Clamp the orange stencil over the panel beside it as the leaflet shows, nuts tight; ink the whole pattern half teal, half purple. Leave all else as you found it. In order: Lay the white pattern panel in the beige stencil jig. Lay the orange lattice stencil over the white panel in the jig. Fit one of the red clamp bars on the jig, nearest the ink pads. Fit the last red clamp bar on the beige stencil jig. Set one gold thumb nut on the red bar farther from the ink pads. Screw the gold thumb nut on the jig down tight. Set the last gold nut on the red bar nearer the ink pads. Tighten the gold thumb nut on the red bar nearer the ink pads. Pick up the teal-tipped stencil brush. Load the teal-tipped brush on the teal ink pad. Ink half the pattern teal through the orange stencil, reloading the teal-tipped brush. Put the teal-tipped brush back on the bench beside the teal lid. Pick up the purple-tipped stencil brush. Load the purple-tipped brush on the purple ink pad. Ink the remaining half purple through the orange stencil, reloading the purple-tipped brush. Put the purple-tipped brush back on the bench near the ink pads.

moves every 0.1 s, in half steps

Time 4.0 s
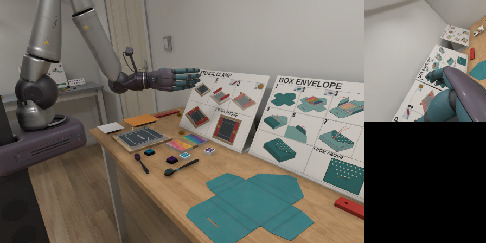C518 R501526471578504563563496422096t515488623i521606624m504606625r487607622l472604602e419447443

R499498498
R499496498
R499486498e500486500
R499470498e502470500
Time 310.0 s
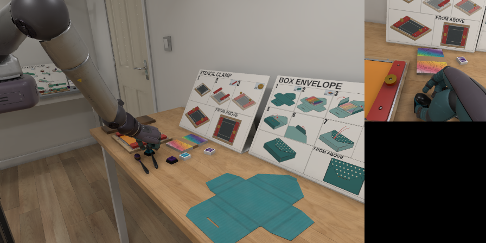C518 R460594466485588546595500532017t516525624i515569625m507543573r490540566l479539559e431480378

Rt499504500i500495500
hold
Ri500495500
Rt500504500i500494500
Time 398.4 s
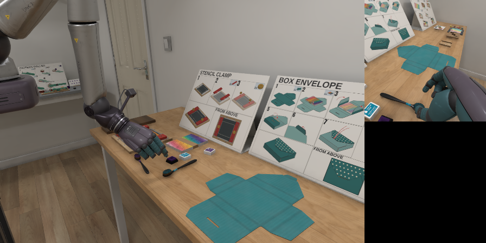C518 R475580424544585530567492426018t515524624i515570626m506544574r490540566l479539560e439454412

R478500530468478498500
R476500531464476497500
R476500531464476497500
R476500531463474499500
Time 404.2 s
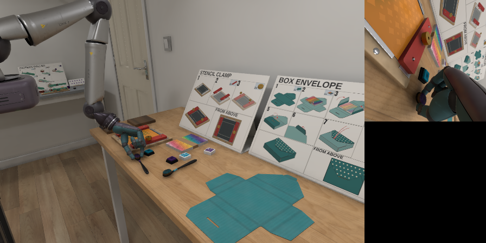C518 R449598457524582448591500542009t515529625i515562626m506544574r490540566l479539560e427468482

hold
Rt500501500m500500499
R500494498l500500499
R501486496m500500499r500500499
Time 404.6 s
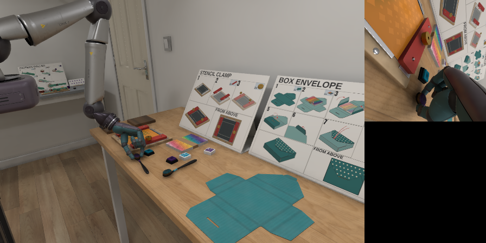C518 R449597457524582448591500542010t515528624i515561626m506544573r490540565l479539559e427468482

R502468492
R503450488e495448480
R506434483t501502500
R508426477
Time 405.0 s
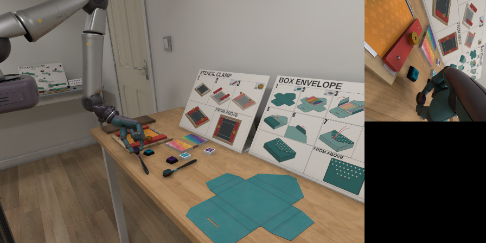C518 R450589455524582448591500542010t515528624i515561626m506544573r490540564l478539558e426460479

R512424470
R513428466
R515438467
R511454472
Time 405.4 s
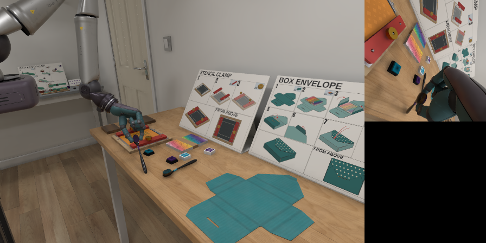C518 R453577450524582448591500542010t515528625i515561626m506544573r490540564l478539558e423446473

R507470481
Rt499502500
hold
hold
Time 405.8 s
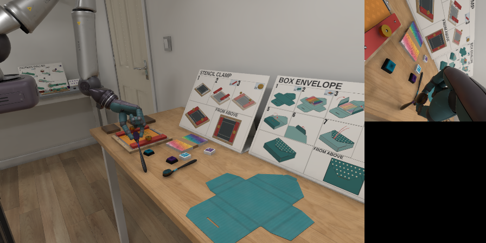C518 R453574449524582448591500542009t515528625i515561626m506544573r490540564l478539558e422443470

Rt500501499
hold
Rt501505499i501497499m500500498r500501499l501500499
Rm500500497r500501498l501500498
